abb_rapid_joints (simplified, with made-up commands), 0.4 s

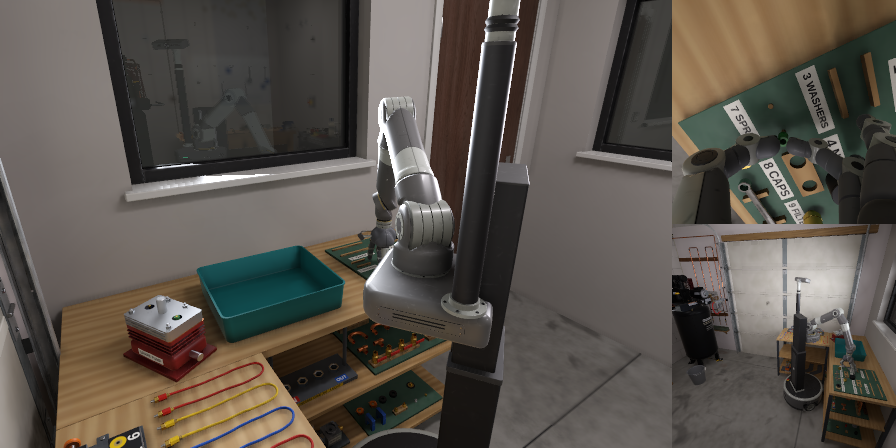R joints 60 48 -4 105 -1 31 -17, 294 -471 42, 0 0 -100, 49 -87 0, 7, tips 0 -17 158, 30 102 173, 0 13 160, -30 104 172. Torso joints 835. Base. Camera -89 884 753, 37 -86 -35, -92 -40 0
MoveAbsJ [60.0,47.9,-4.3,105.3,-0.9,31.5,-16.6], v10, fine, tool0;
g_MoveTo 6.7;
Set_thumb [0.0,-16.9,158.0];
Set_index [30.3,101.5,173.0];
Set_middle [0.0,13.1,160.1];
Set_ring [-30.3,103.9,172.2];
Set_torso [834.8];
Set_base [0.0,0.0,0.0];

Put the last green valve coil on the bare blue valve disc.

MoveAbsJ [52.6,41.0,-5.5,111.4,-0.7,32.6,-11.3], v200, fine, tool0;
g_MoveTo 0.0;
Set_thumb [0.0,-14.5,156.6];
Set_index [30.3,100.5,173.4];
Set_middle [0.0,8.5,158.0];
Set_ring [-30.3,102.7,172.8];
